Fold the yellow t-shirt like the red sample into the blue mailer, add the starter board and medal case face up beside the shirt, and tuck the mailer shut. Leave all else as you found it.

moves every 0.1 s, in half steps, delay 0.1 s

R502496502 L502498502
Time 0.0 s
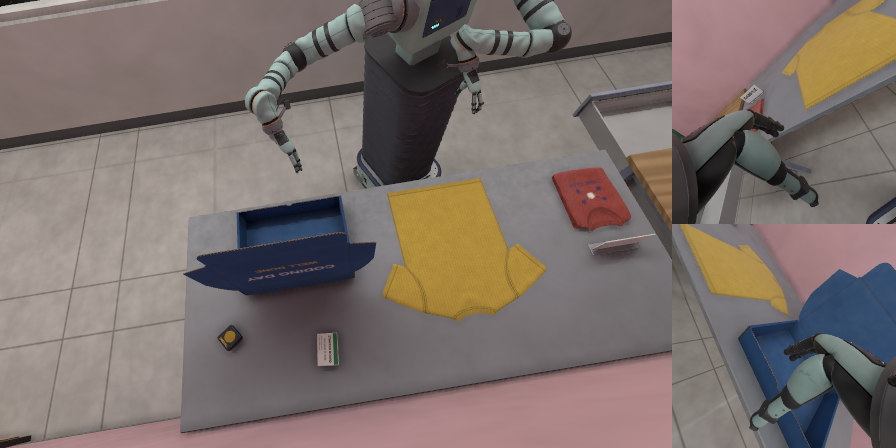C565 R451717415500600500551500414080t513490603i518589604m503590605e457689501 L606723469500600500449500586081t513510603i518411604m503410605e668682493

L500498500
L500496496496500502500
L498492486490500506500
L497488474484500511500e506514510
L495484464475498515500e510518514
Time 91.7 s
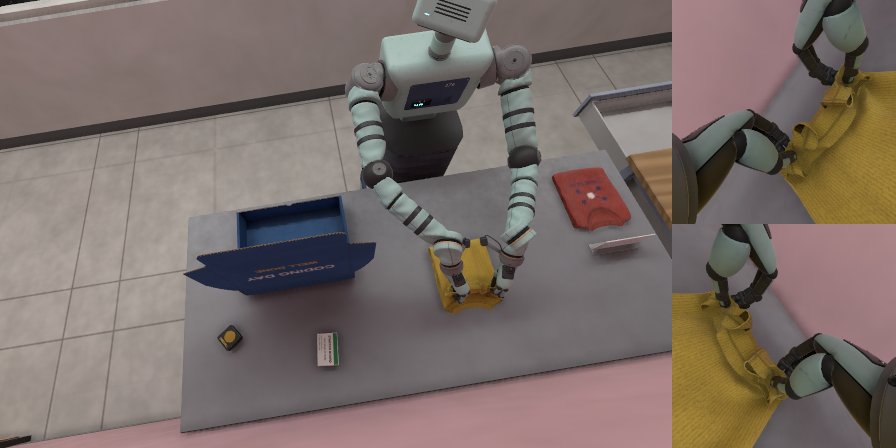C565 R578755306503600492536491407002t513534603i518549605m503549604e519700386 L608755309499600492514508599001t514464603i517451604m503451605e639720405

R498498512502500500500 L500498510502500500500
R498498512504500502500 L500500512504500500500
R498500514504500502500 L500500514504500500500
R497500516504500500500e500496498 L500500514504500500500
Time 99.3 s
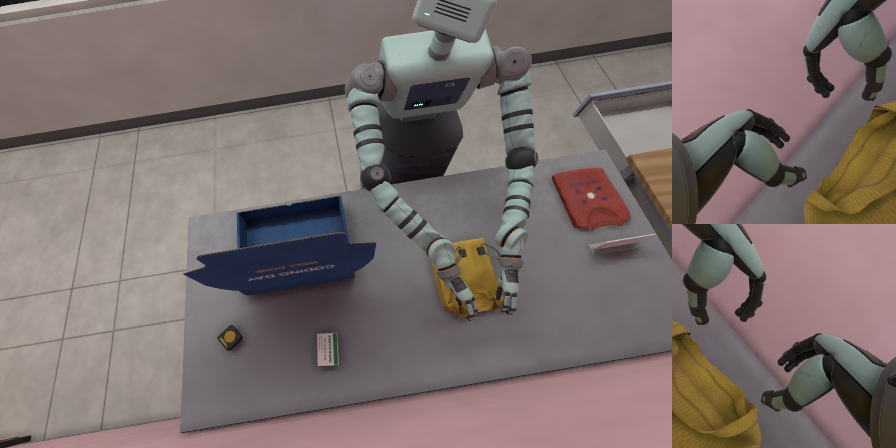C565 R581748292520583448530444423040t513513604i518566606m503566605e518707388 L608748295494583445509556583040t513487605i517434605m503435606e640725407

R498494506t500497500i500503500m500503500
R494492514t500495500i500505500m500505500 L496494510e506490496
R487488522 L491494516e508498498
R481482533 L485492522502502500500e506506502
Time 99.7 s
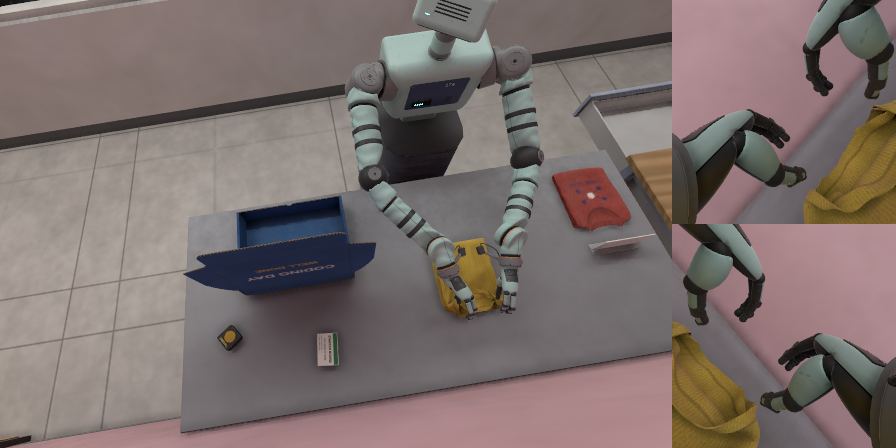C565 R580747293520583448530444423046t513510604i518569606m503569605e516707388 L607748296494583444509556583040t513487605i517434605m503435606e643722407

R474480545 L481492525504504498500
R472478553502498500500 L477492527
R470482559 L475496529502502500500
R468488563 L475498527504504500500
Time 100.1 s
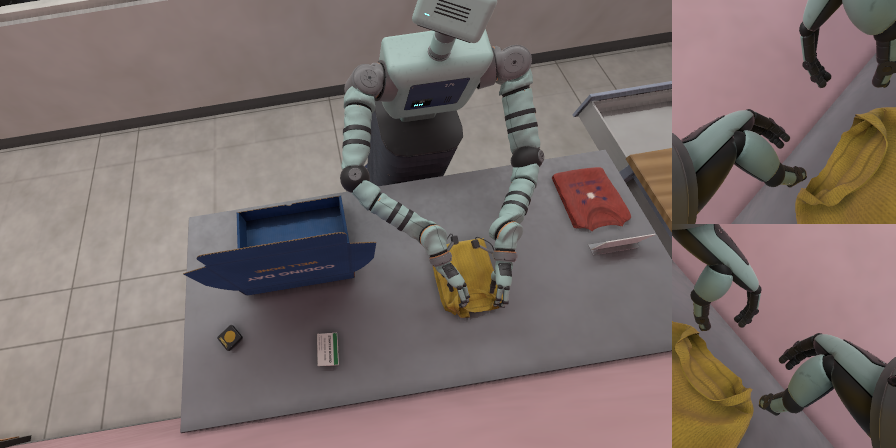C565 R574744303520583448530444422050t513508604i518570606m503571605e502707388 L603747301494584446510554583040t513487605i517434605m503435606e645725408

R468492565502500502500e441498516 L473500527504504500500
R468496571504498502500e441496518 L469506527504504500500
R467498575e441502522 L465510525504504500500
R467498575e445504524 L465516523
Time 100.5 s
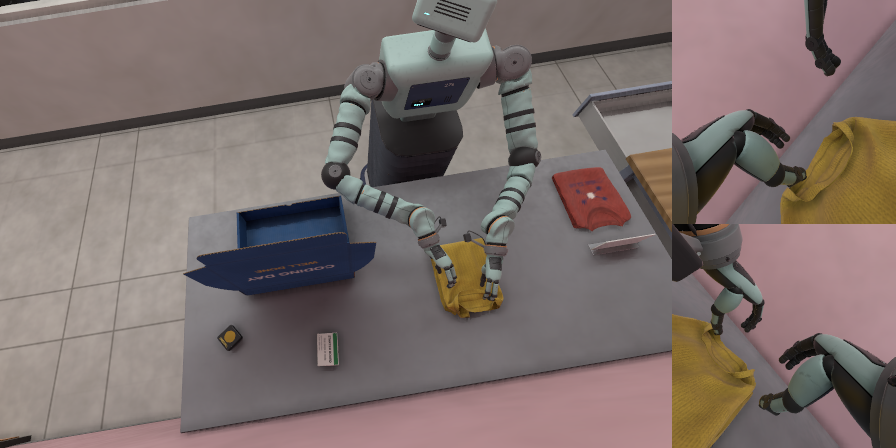C565 R567743318520584449531446422050t513508604i518570606m503571605e487707392 L597749306492586449513552585040t513487605i517434605m503435606e645727410

R472500571502498500500 L471518519502504500500
R478500565504498502500 L482516511
R484502560 L490516504502502500500
R488508554504500502500 L496516500
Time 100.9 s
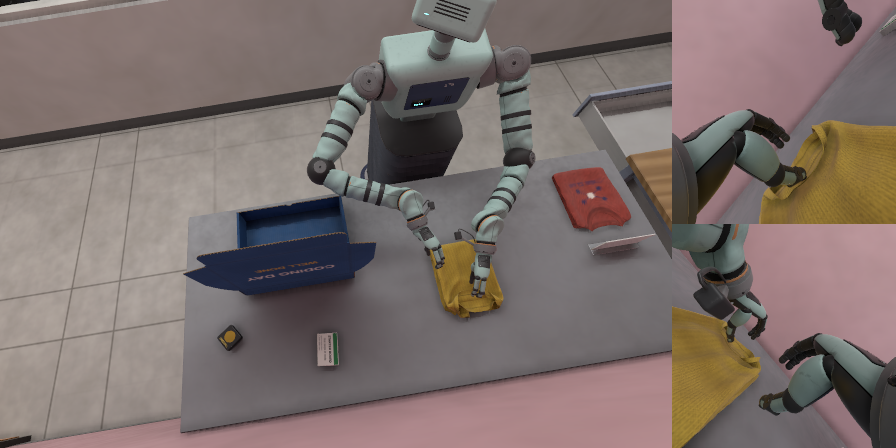C565 R561743332520585451532447422050t513508604i518570606m503571605e476708398 L591753309491586450515550585040t513487605i517434605m503435606e642730411

R490512550e482506513 L498514498
R493512544504500500500 L498512498
R495510538504500500500 L498508498
R497508532 L500504494
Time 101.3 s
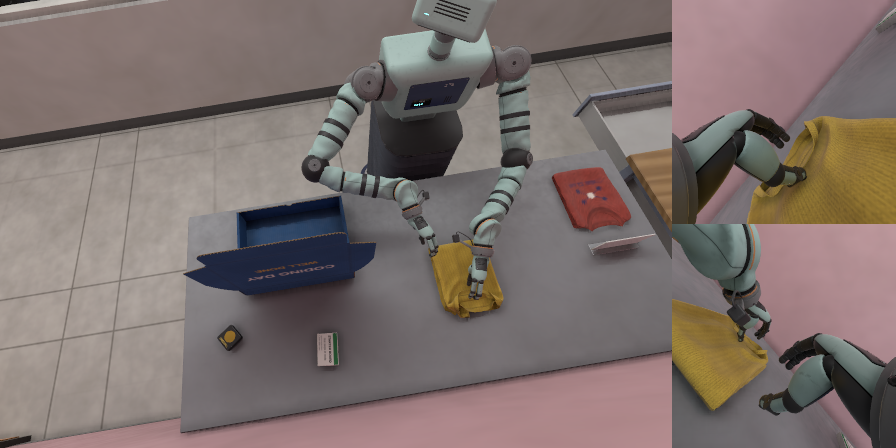C565 R559746342519586453532449420050t513508604i518570606m503571605e472710401 L590757308491587451515550585040t513487605i517434605m503435606e640731411

R499506526 L502500488498500500500
R501504522 L505498482
R503502520 L505498478
R503502516 L503496476498500500500
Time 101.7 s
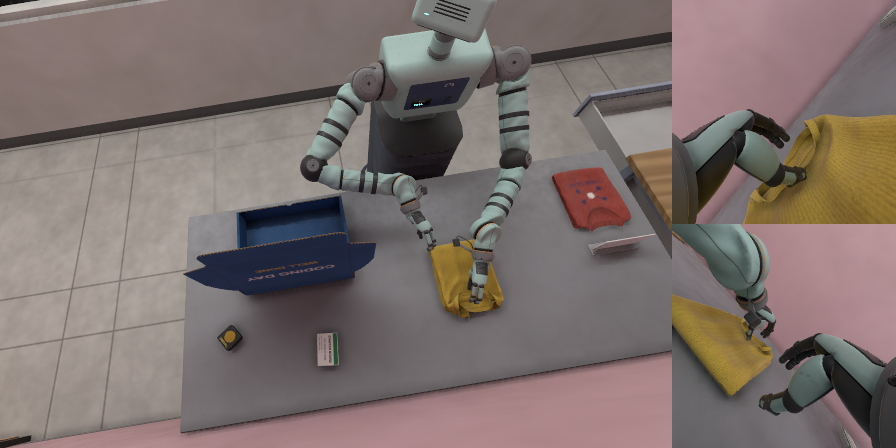C565 R559748348519586453532449420050t513508604i518570606m503571605e470713403 L590758304491586450515550585040t513487605i517434605m503435606e637729410

R506502512 L503496476
R506500510 L505498476496500500500
R504500508 L505498478
R504500506 L505498480496498502500
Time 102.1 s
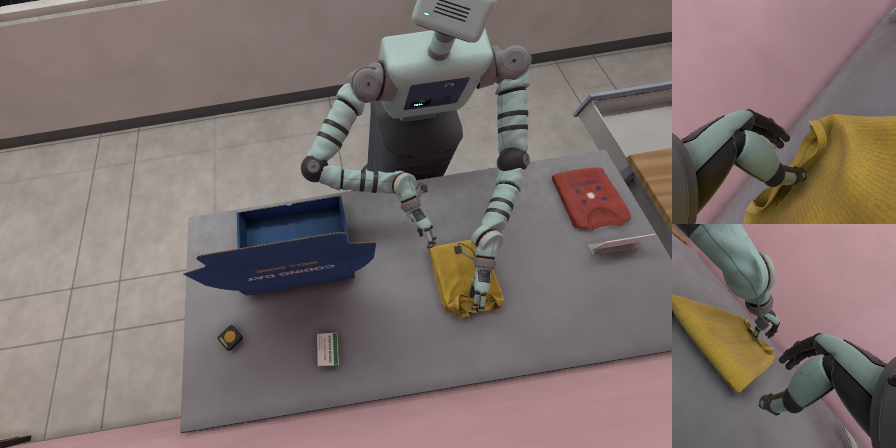C565 R559748350519586453532449420050t513508604i518570606m503571605e470714404 L591758298491585449515552584040t513487605i517434605m503435606e633724406

R506500506 L507496480496498502500
R506498506 L505496482496500500500
R504498506 L504496486496500500500
R504500506 L504494490
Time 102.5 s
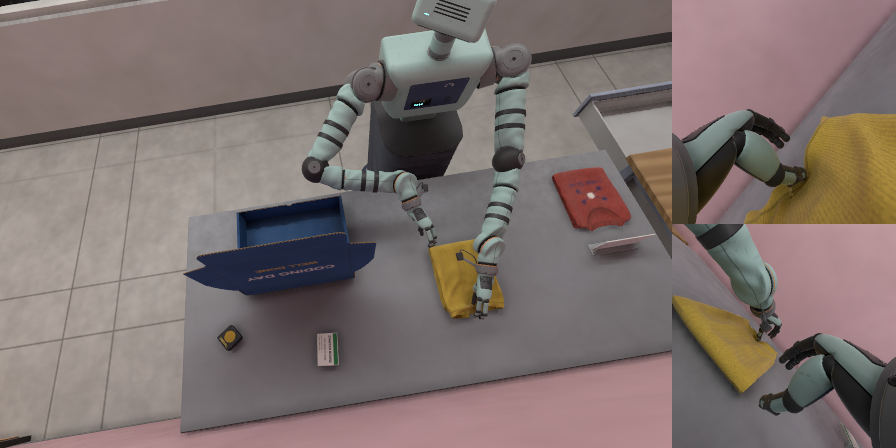C565 R560749351519586453532450420050t513508604i518570606m503571605e471715404 L592759293491584447515554583040t513487605i517434605m503435606e626719404

R504500506 L504492494496500500500
R504498506 L506490500
R506498506 L504488504498500500500
R506500506 L506486504
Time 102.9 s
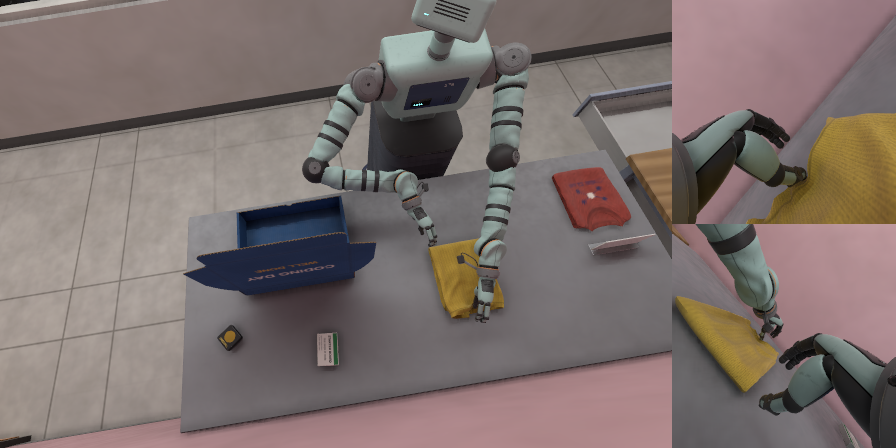C565 R561750351519586453532449420050t513508604i518570606m503571605e471716404 L592758291491583445515556582040t513487605i517434605m503435606e619713402

R506500504e504496494 L506482504498498502500
R506500504 L508474506
R506498504 L508468512500498500500
R506500504 L509464518502498500500
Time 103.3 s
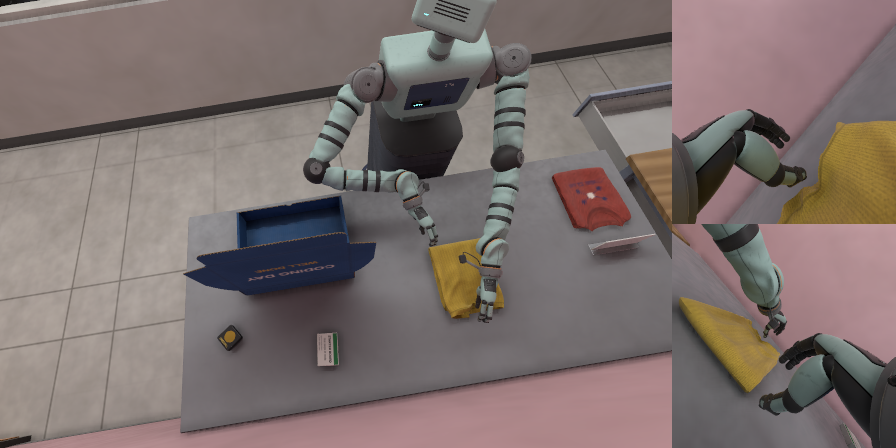C565 R562750352519586453532450420050t513508604i518570606m503571605e472716403 L593754290491582444513557581040t513487605i517434605m503435606e623715402

R504500504 L509462520
R502498504 L507468516
R502498504 L504478512
R502498502 L502486506
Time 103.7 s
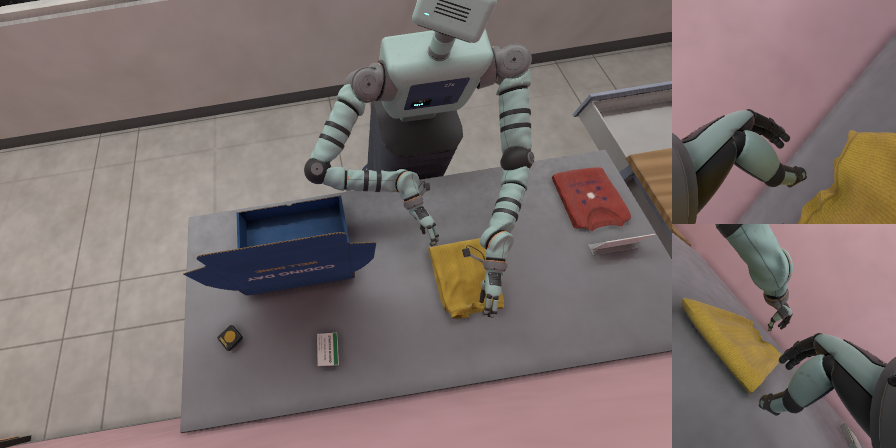C565 R562751353519586453532450420050t513508604i518570606m503571605e473717403 L595748293491583445513556582040t513487605i517434605m503435606e633719404

L502492504
hold
hold
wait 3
R502498500 L502496504
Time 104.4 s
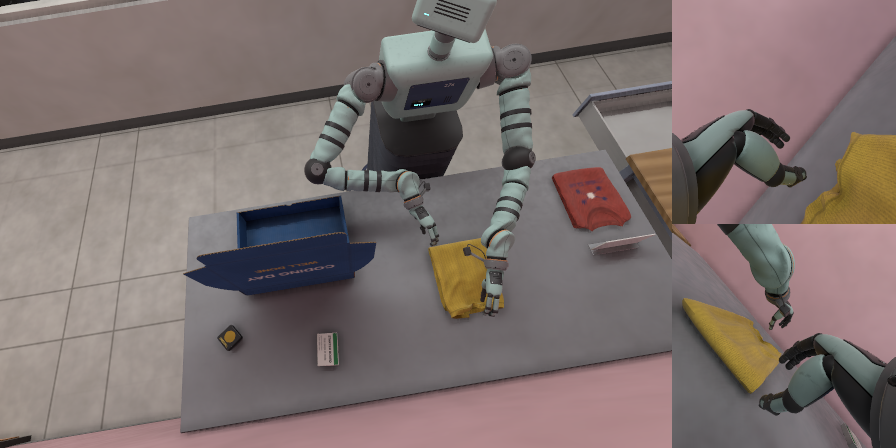C565 R562751352519586453532450420050t513508604i518570606m503571605e473717403 L595747294491583445513556582040t513487605i517434605m503435606e634719404

hold
hold
L502496506
Rt500499500i500501500m500501500 L505494516t500505500i500495500m500494500
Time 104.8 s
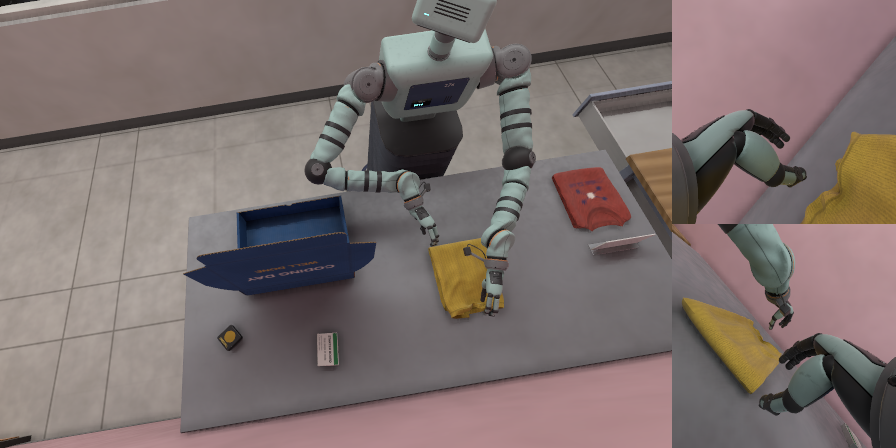C565 R563751352519586453532450420050t513508604i518570606m503571605e473717403 L595747294491583445513556582040t513487605i517434605m503435606e634719404

R504498502 L509492530502500500500t500506500i500494500
R506498502 L512490546
R506498502 L516490559500498500500
R508500502 L520492569500498500500
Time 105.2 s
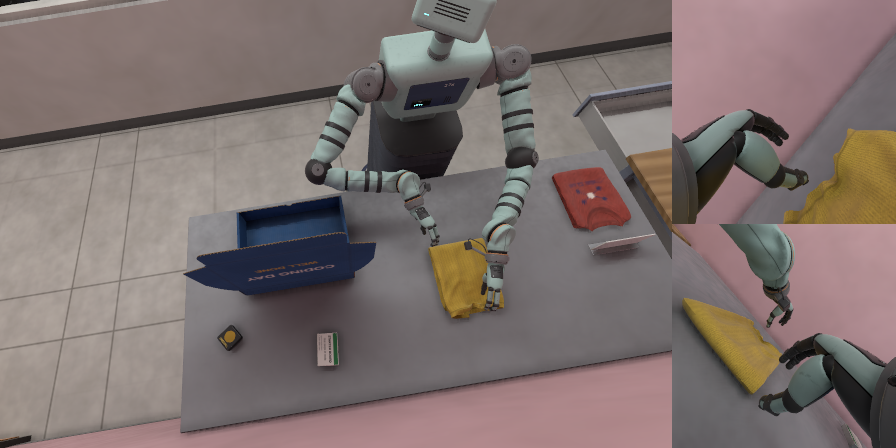C565 R563751352519586453532450420051t513507604i518571606m503572605e473717403 L596746300491583445513555582050t512492605i517429605m503429606e641724407

R508502502 L520494573502498500500e549536538
R508502502 L516494575e545530540
R508500502 L513496576e539532541
R508502502 L513498580502500498500
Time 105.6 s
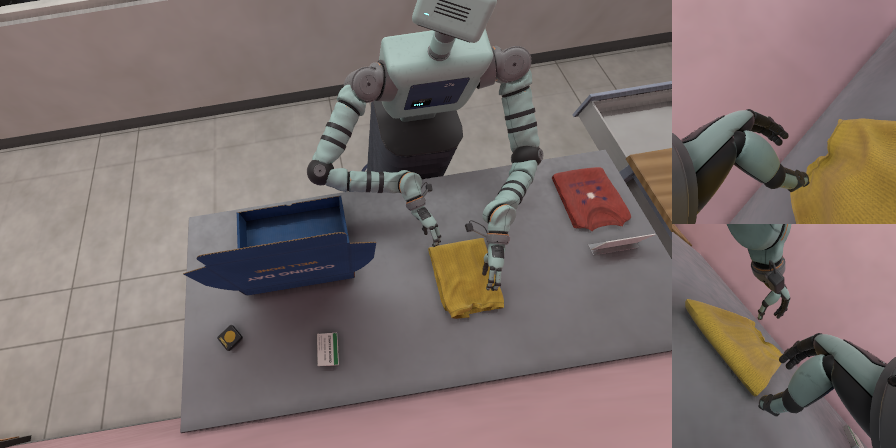C565 R565752352519586453532450420051t513507604i518571606m503572605e475718403 L600745315492584446511555583052t512493605i517428605m503429606e651733416

R508502500 L513500582504498498500
R508502500 L513504586504498500500
R510502502 L511506586
R510504500 L509508580504498500500e522526549
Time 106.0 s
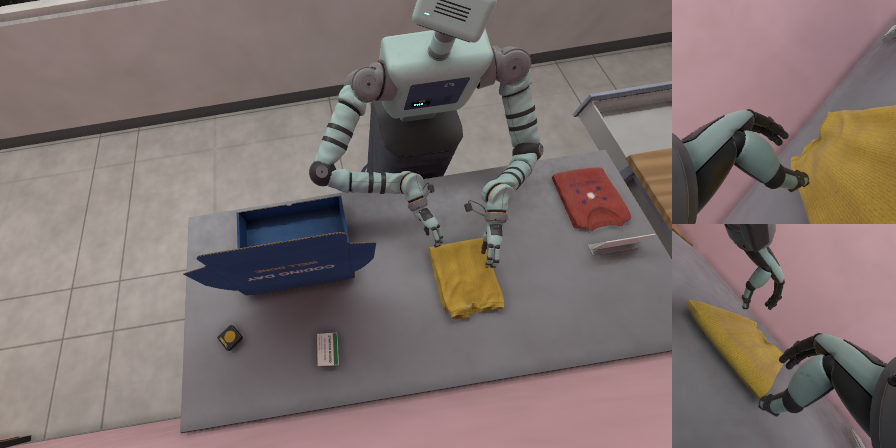C565 R566753352519586453532450420051t513507604i518571606m503572605e476719402 L603745333493584447511554584052t512493605i517428605m503429606e658741428

R510504500 L508510570
R510504500 L504512552
R510504498 L501512536504498500500
R512504494 L499518524
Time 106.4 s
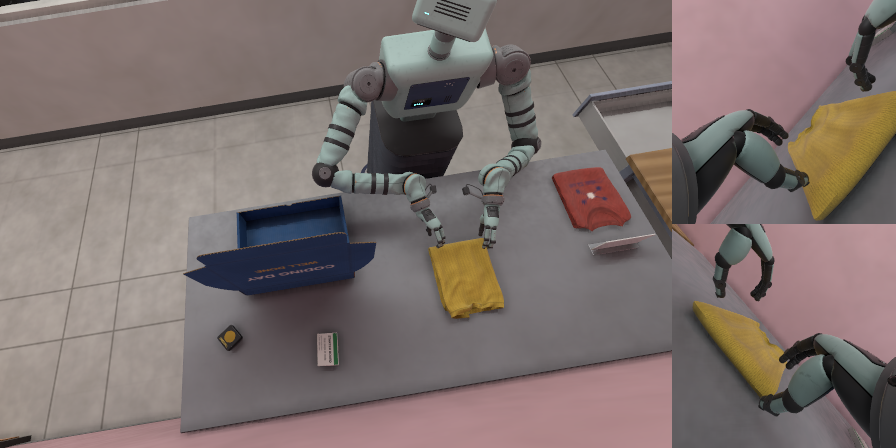C565 R569755352519586453532450420051t513507604i518571606m503572605e479721402 L605747347494585448510552585052t512493605i517428605m503429606e662747438

R514504492 L497522518
R514504492 L500524514
R512504492 L500524512502498498500
R512504492 L500522510
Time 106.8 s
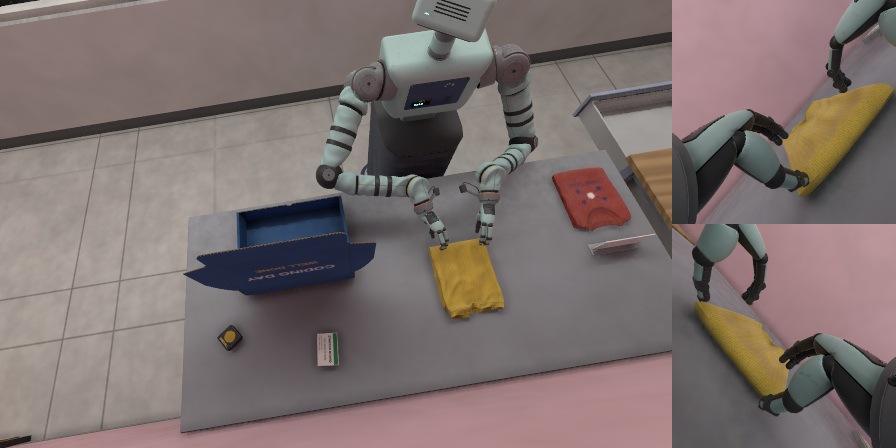C565 R571756350519586453532450420051t513507604i518571606m503572605e482722401 L605752352494586449510551586052t512493605i517428605m503429606e662749442

R508506490 L498518506
R504506492 L500516502
R504506492 L500514500
R504506492 L500510496
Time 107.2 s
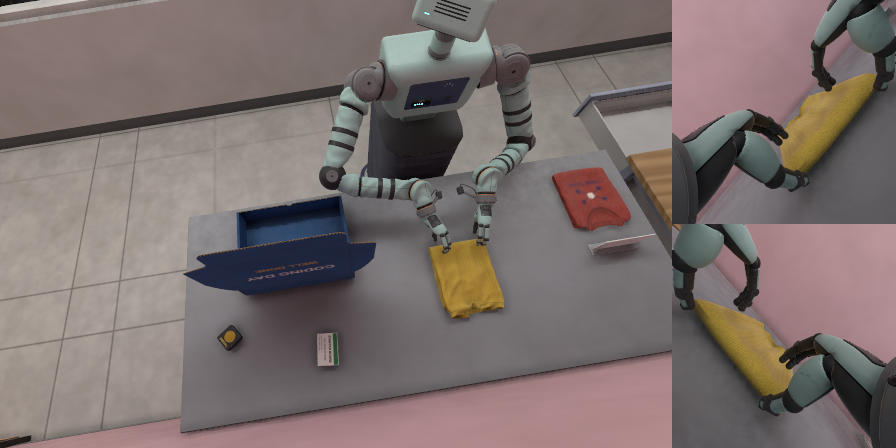C565 R573758348519586453532450420051t513507604i518571606m503572605e484723400 L604757353495587450509550586052t512493605i517428605m503429606e661751444

R502506492e506494492 L500508492
R500506492e506492492 L500508492
R500504492e506498496 L500506492
R502502494 L498502492
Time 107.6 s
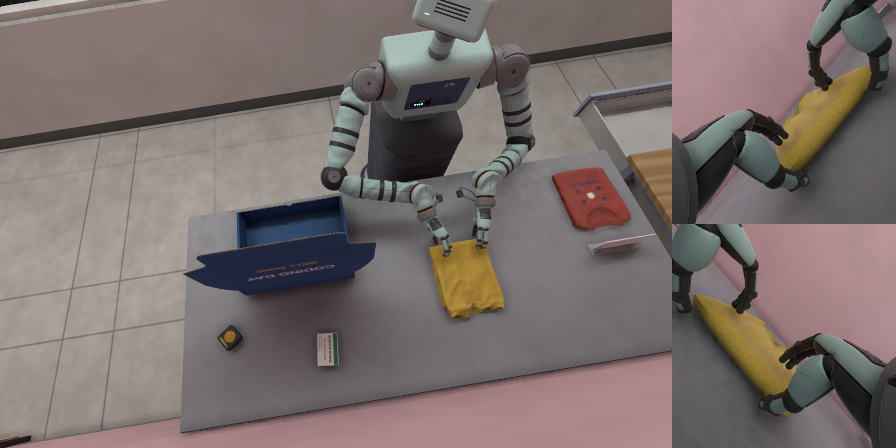C565 R574760345519586453532450420051t513507604i518571606m503572605e485723399 L605760351495587450509550586052t512493605i517428605m503429606e661751444

R500502498 L498500494
hold
hold
hold
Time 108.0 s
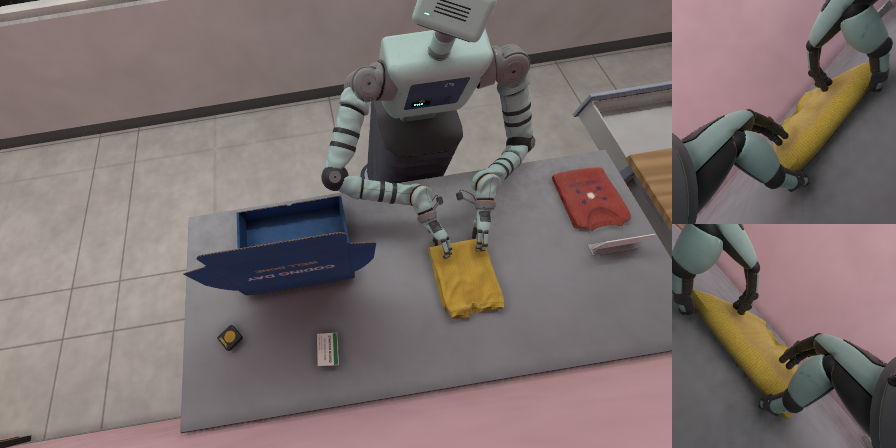C565 R574761344519586453532450420051t513507604i518571606m503572605e486723399 L604761349495587450509550586052t512493605i517428605m503429606e660751443

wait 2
L500498500
hold
L498496500
Rt499499500
hold
Rt499502500i500498500m500498500 Lt500498500i500502500m500502500
R500498500t500504500i500499500m500499500 L500498500t500494500i500503500m500502499
R500498500498500500500t500510500i500495500m500497500 Lt500497500i500502500m500502500
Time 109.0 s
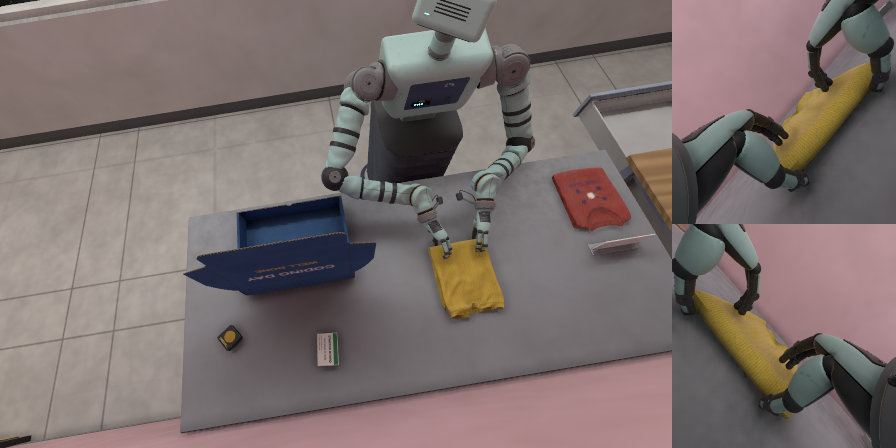C565 R574761344519586453532450420050t513508604i518570606m503571605e486723399 L604761349495587450509550586050t512492605i517429605m503430606e660751443

R502498500t501516498i500491499m500495499 L500498500498500502500t500497500i500502500m500501500
R502498500498500500500t501515498i500491499m500494499 L500498500t501492499i500506500m500504500
R500498502t500498500i500499500m500498500 L502500500498500500500t500497500i500504500
R500500502498500498500t500498501i500499500 Lt500495500i500504500e504496496
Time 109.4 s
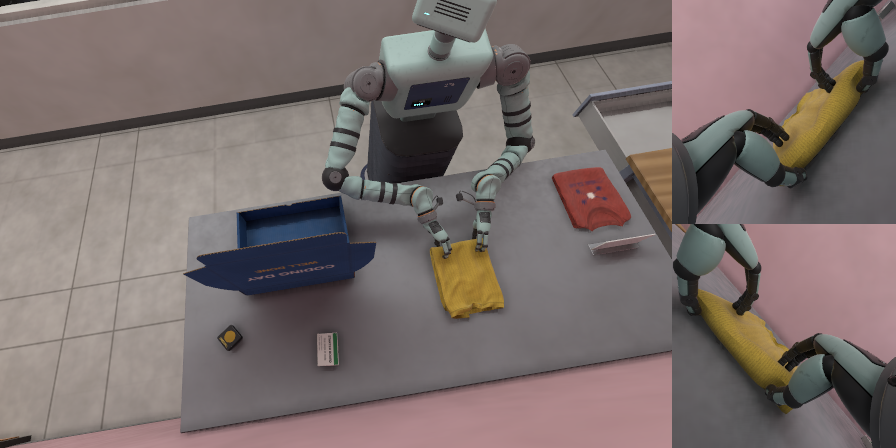C565 R574762344519586452532449420028t513523603i518562605m503566604e486723399 L604761348494586449509551586040t513486604i517434605m503433605e660751443

Rt500504500i500495499m500498500 L500498500498500500500t499500500m500502500
R500498500498500500500t501514497i500490498m500495499 L500498500t500497500i500503500
R500498500498500500500t501517496i500489498m500494499 L500500500498500500500t501490498i500508499m500504499
R500500500t501514496i499490498m500494499 L500500500496500500500t501482496i500512498m500506499
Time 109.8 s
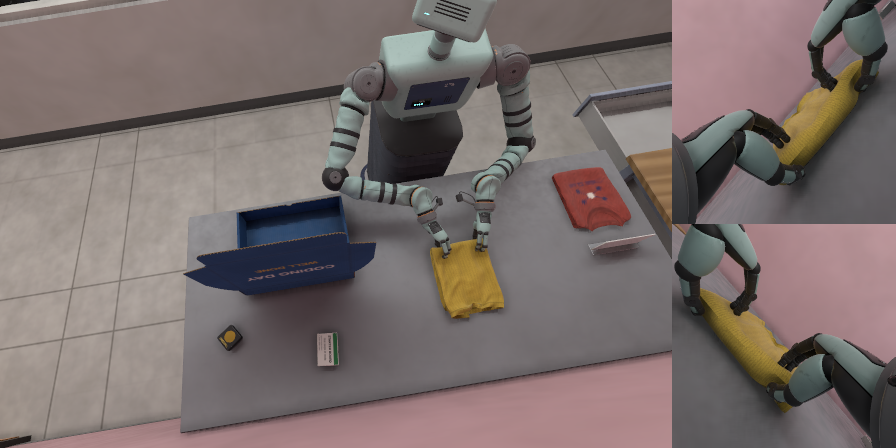C565 R574762343519585451532447421020t514527603i518556604m503563604e486724400 L604762348495586448509552585035t513484604i517437605m503435605e661750443

R500500502498500500500m500495500 Lt501482495i500512497m500507498
R500500502i500494499m500496500 L500498500t501486497i500509498m500507499
R500500500498500498500t500506499i500494499m500496500 L500498500498500500500t501492498i500507498m500506499
R498500500498500498500t500506498i500493498 L500500500t500494499i500506499m500505500
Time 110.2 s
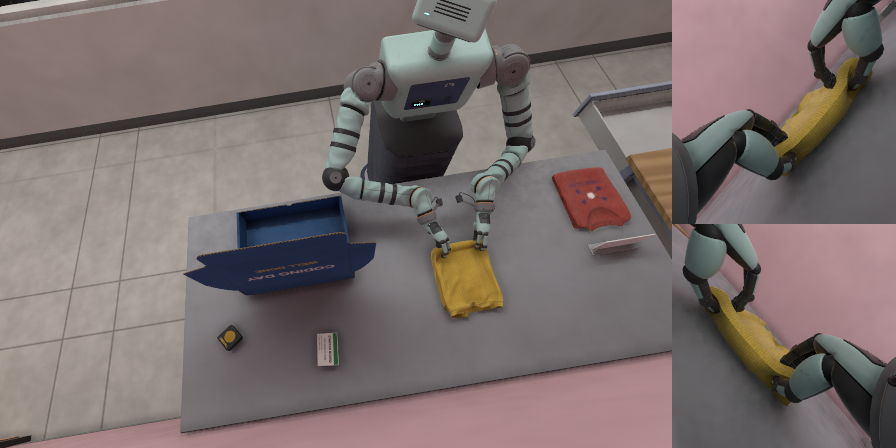C565 R575762343520584450532446422008t514534601i517552604m503557604e486724400 L604762347495585447509553584009t514466601i517448603m503443604e660751443

R498500500498500500500t500508498i500492498m500496500 L500500502498500502500t500494498i500507498m500505499
R500500500498500500500i500491498m500497499 L502500502t500493498i500507498
Rt501509497m500497499 L502500500498500500500t500492498i500508498m500504500
R500500500498500500500t501510496i499490497m500496499 Li500509498m500504500
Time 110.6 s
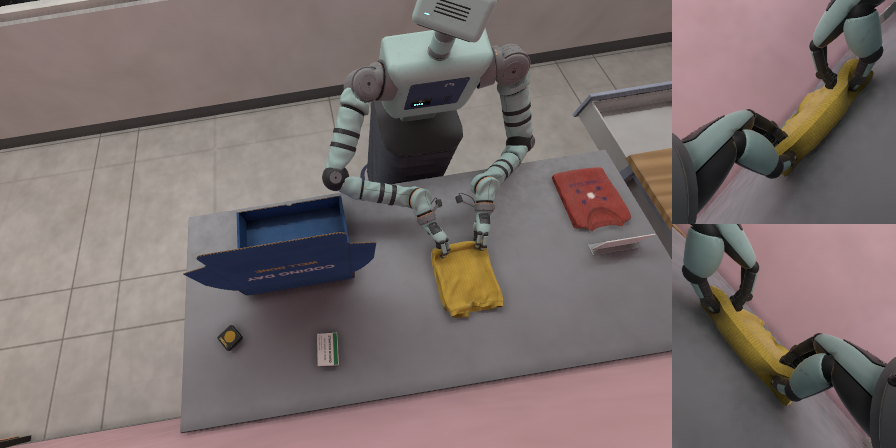C565 R574763343520584449531445422006t514534602i518552604m503554604e486725400 L605763347494584446509555583005t514466601i518449604m503447603e660751444

Ri499490497 L500500500498500500500t500492497
R500500500498500500500 L500500500t501491496i499510497m500505498
Rt500511496i500489497 L500500500t500490496i499511496m501505498
R500500500m501497499
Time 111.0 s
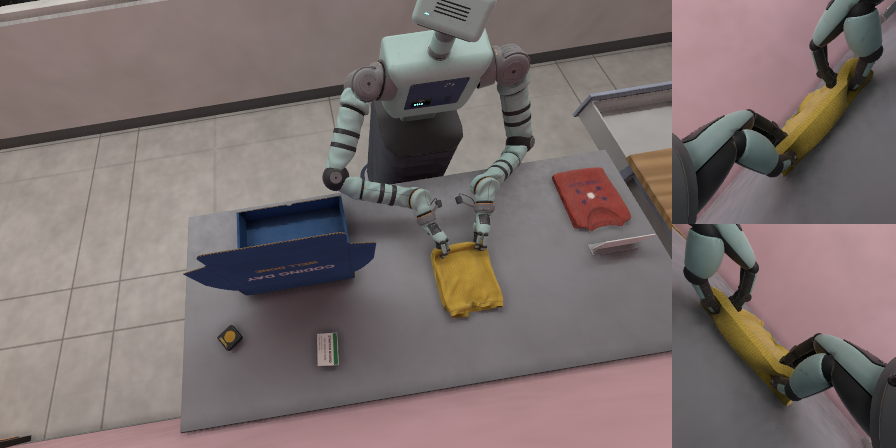C565 R574763343521583448531444423005t514534602i517552605m503553604e487725401 L605763347494583445509555583004t514465602i518449604m503448604e660751444

hold
Rt501512496i499488496m500496499
Rm500496499
hold
Rt500513495i499487496m500495499
hold
Rm500495498
Rt501514494i500486495
Rm500495498
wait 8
R500492502 L500492500
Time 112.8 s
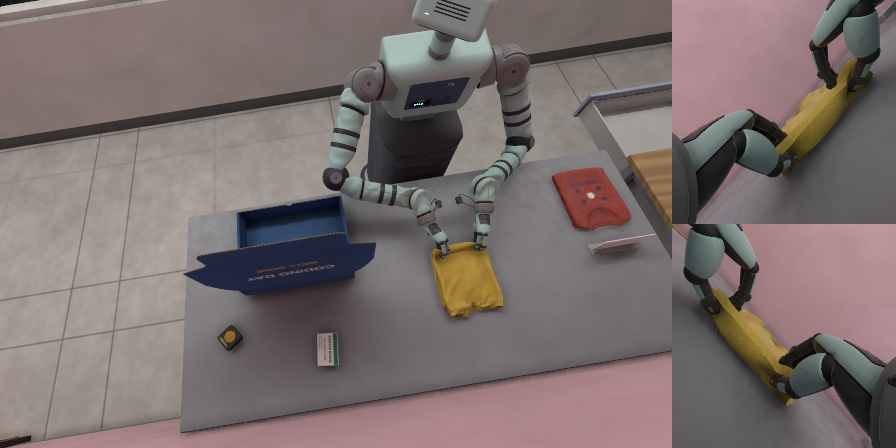C565 R575763342521583448531444423004t514534603i518551606m503552605e487726401 L605763347494583445509555583004t514466602i518449604m504449604e660751444

R500484500 L500484500
R500476498 L500476500
R500470498502500500500 L500470498502500500500m500504499
R500464500 L500462498
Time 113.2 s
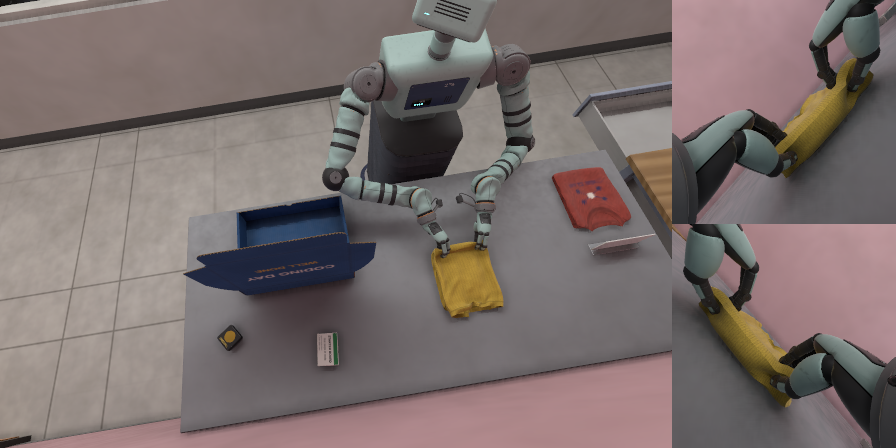C565 R575761342520583448531444423004t514534603i518551606m503552605e486725400 L605761347494583445509555583004t514466602i518450604m504449604e660751443

R500460498502500500500e498472486 L500460498502500500500e505484478
R500458496504500502500 L500460496504500498500t500489496
R502460494506500502500 L502458494504500498500m500504498
R502460492504500502500 L502460492506500500500
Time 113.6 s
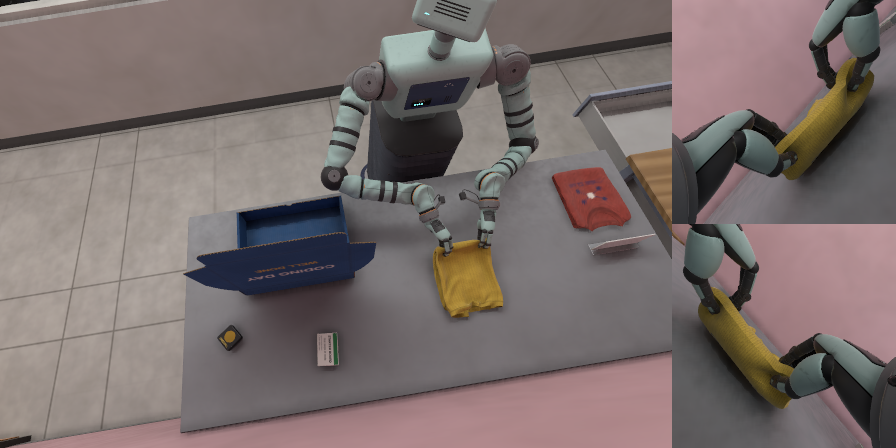C565 R575753341520584450531446422004t514534603i518551606m503552605e486719398 L605753346495585447509553584004t514466602i518450604m504449604e661748439

R500458492504500502500 L500460492506500500500m500505498
R500460492506500502500 L500458492504500500500
R500458492504500502500 L500458494504500498500
R500460496504500502500e502466486 L500460496504500498500
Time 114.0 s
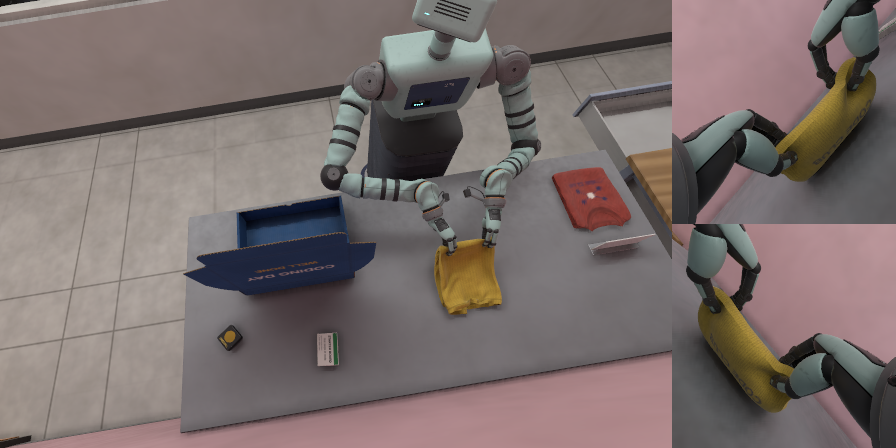C565 R575745339519587454532450420004t514534603i518551606m503552605e486714395 L605745344495587451509550586004t514466602i518450604m504449604e660745434

R502460498506498502500 L500460496506500500500
R502458500506500502500 L500458498506500500500
R500458500504500502500 L500458502506500500500e497480474
R500458502504500502500 L500460502504500498500
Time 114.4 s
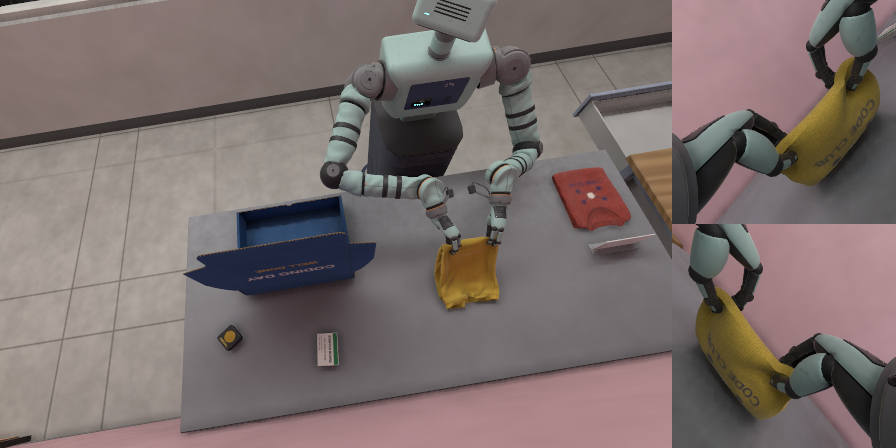C565 R575737338517589457533454418004t514534603i518551605m503552605e486707392 L605737342495589454509546588004t514466602i518450604m504450604e659742428

R500458502506500502500 L500458502504500498500
R500458504506500502500 L500458504506500500500
R500458504504500502500 L498458504506500500500
R500458502504500502500 L500458502506500498500
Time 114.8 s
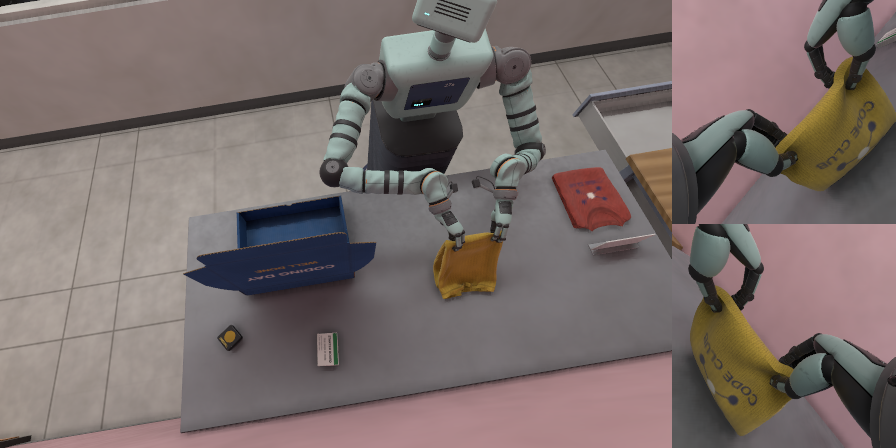C565 R575729338516590460534457416004t514534603i518551605m503552605e487701391 L605728343495591458510542590004t514466602i518450604m504450604e658738423

R500460502506500502500 L500460502506500498500
R500460504506500502500e504466494 L500460504504498500500
R500460506506500502500 L500460506504498500500t500488495
R500460506506500502500 L500460506506500498500
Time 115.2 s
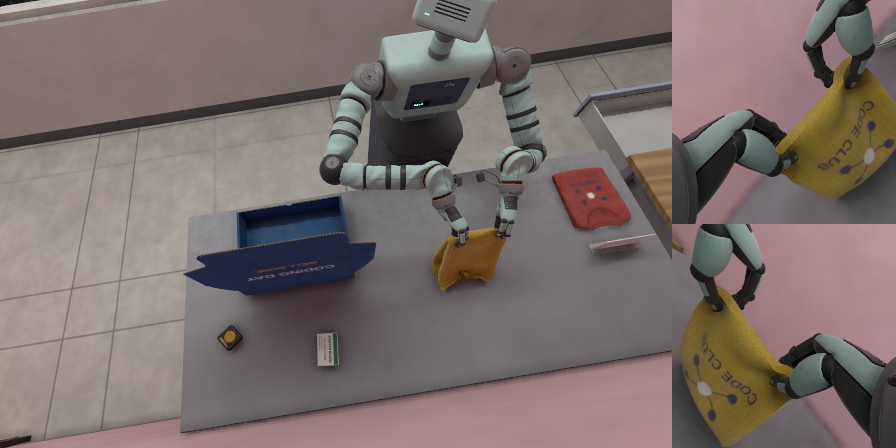C565 R575720338515592464535461415004t514534603i518551605m503552605e487695389 L605720343496592462509538592004t514466602i518450604m504450604e655734418

R500460508506500502500 L498460508506500498500
R498462512506500502500 L498462510506500498500
R498462514504500502500 L498462514506500500500
R497462516504500502500 L497462518506500500500
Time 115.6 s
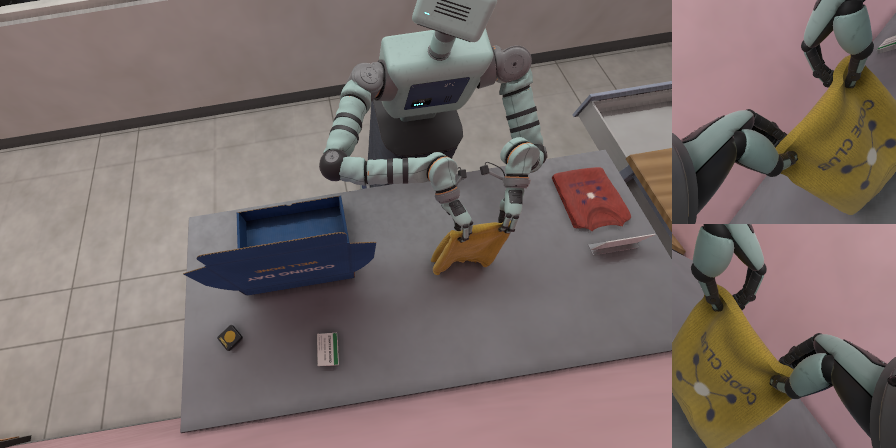C565 R575713340513594468535466413004t514534603i518551605m503552605e488689389 L605713344497594466510534594004t514466602i518450604m504450604e652730414

R497462520506500502500 L497462520506500498500i499511496
R497462522506500502500 L497462522506500498500e493476482
R499464524506500502500 L497464522506500498500
R499466522506500502500 L497468522506500500500
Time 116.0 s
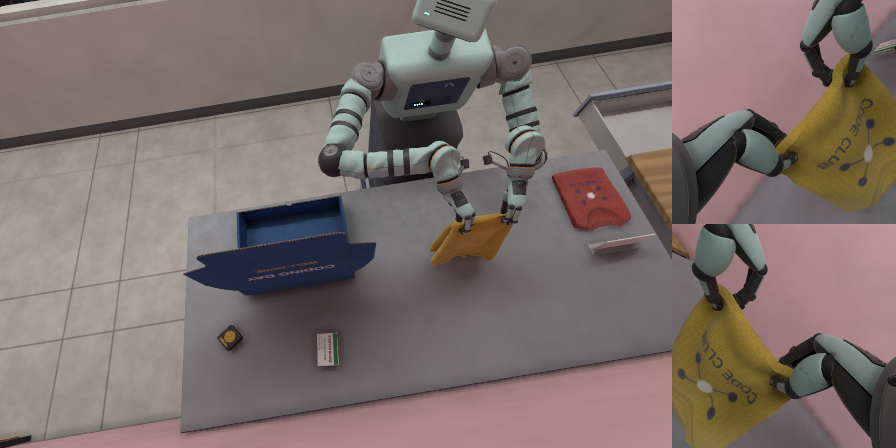C565 R574705344512595472536470412004t514534603i518550605m503552605e488683389 L604705348497595470510530595004t514466602i517450604m504450604e649725410

R497470520504500502500 L497470522504500500500
R497478518504500502500m501495498 L497476518504500500500
R500482514 L498480514
R500488508
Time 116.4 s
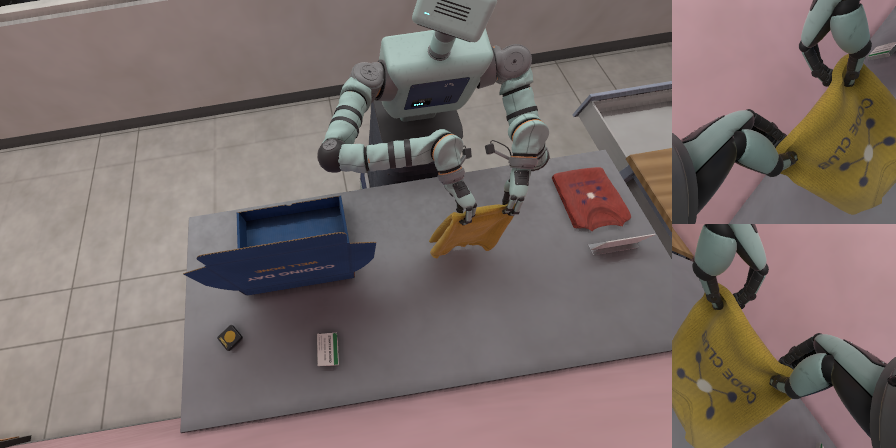C565 R574699348510596475536473411004t514534603i518550605m503551605e488678389 L604699352497596474510526596003t514466602i517450604m504450604e648721407

hold
hold
hold
hold
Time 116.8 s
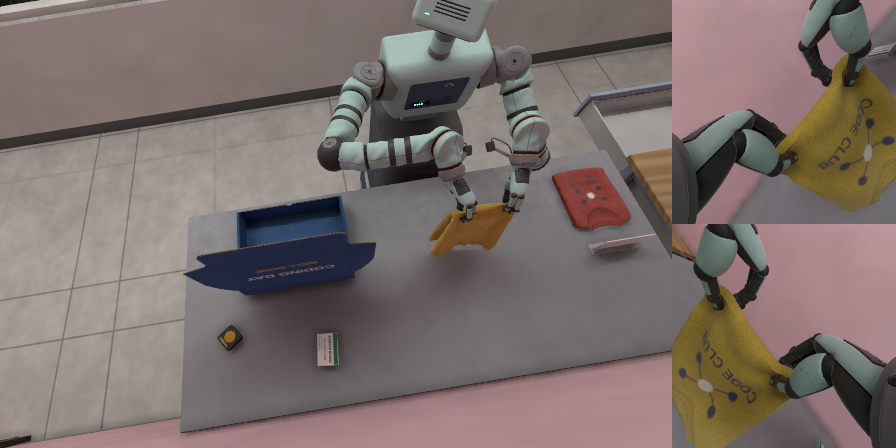C565 R574698348510596476536474411004t515534603i518550605m504551605e488677389 L604698353497597474510526596003t514466602i517450604m504450604e647720407

hold
hold
hold
hold
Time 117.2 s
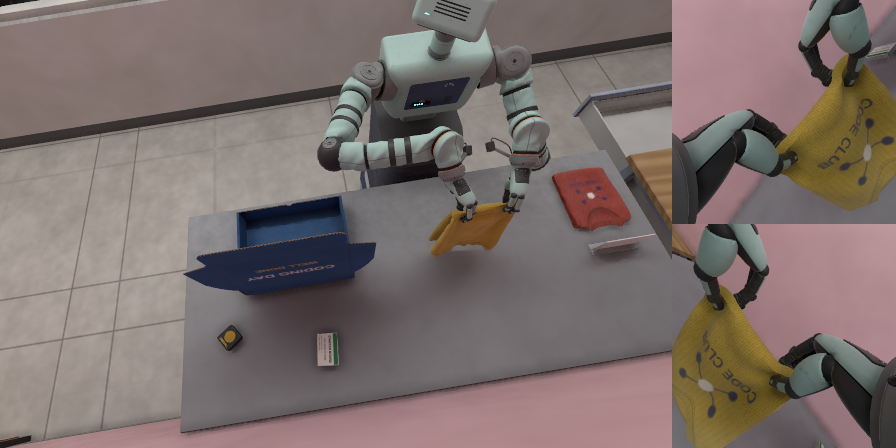C565 R574698349510596476536474411004t515534603i518550605m504551605e488677389 L604698353497597474510526596003t514466602i517450604m504450604e647720407

hold
hold
hold
hold
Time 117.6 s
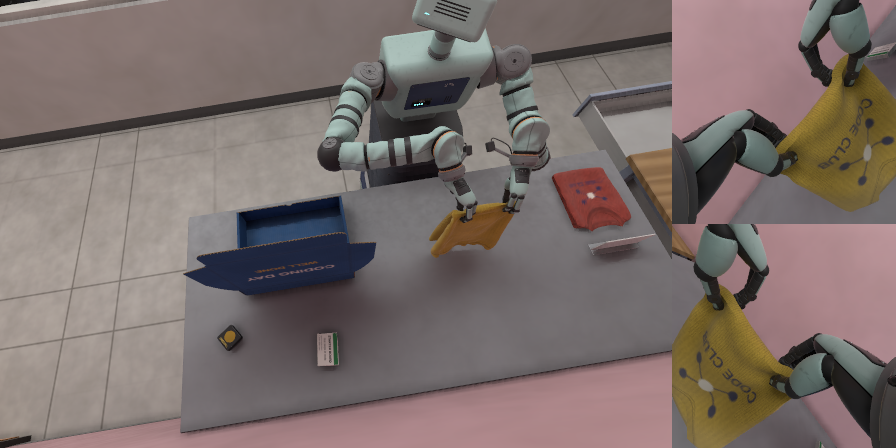C565 R574698348510596476536474411004t515534603i518550605m504551605e488677389 L604698353497597474510526596003t514466602i517450604m504450604e647720407

hold
R500498508 L500496510
R497498516 L499496516
R497498522502500502500 L497496522502500498500
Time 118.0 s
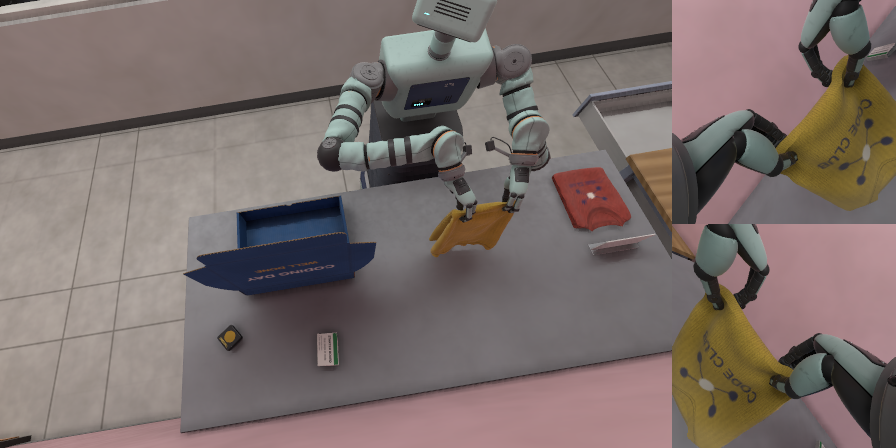C565 R574699349510596476536474411004t515534603i518550605m504551605e488677389 L604698354497597474510526596003t514466602i517450604m504450604e647721407

R497498528 L497498528e516490499
R497498532 L497498532502500500500e534480499
R497498536502500500500 L497498534e544472499
R497498536 L497498536502500500500e546464502
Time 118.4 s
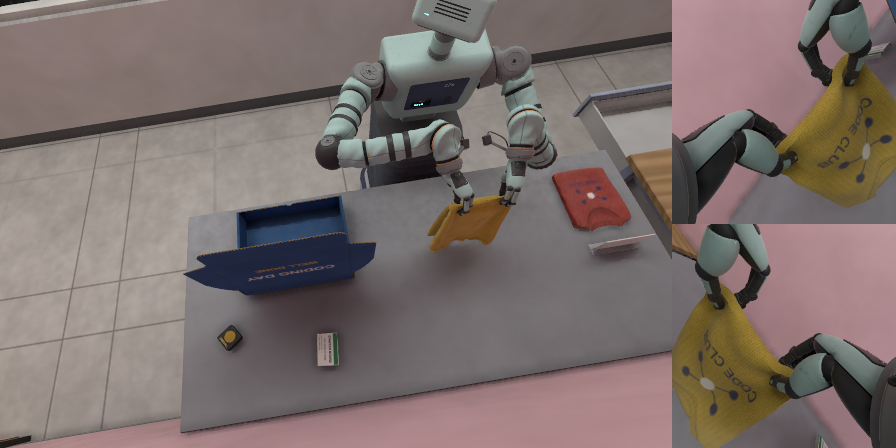C565 R573699355509597476536475410004t515534603i518550605m504551605e486675390 L603699359498597475510525596003t514466602i517450604m504450604e652718407

R497498536 L497498536504500500500e544460503
R495498536502500502500 L497496536e540458503
R495498536504500502500 L495498536e538456503
R497498536 L497498536504500500500e534456503
